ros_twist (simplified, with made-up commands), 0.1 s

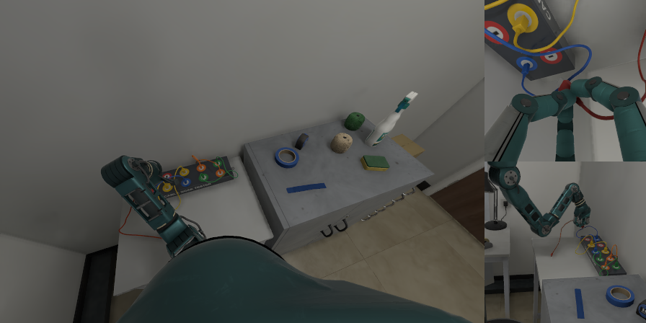R 498 265 165, 18 41 -89, -67 72 19, 7, tips 0 4 148, 14 8 152, -14 8 152. Base. Camera 103 -17 740, 59 -14 -79, -23 -97 0

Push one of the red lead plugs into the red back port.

twist: {linear: {x: 0.153, y: -0.036, z: -0.009}, angular: {x: 0.19, y: 0.49, z: -0.57}}
gripper: {position: 0.000}
thumb: {thumb_x: 0.000, thumb_y: 0.000, thumb_z: 0.000}
index: {index_x: 0.000, index_y: 0.000, index_z: 0.009}
middle: {middle_x: 0.000, middle_y: 0.000, middle_z: 0.009}
cmd_vel: {linear: {x: 0.000, y: 0.000}, angular: {z: 0.00}}
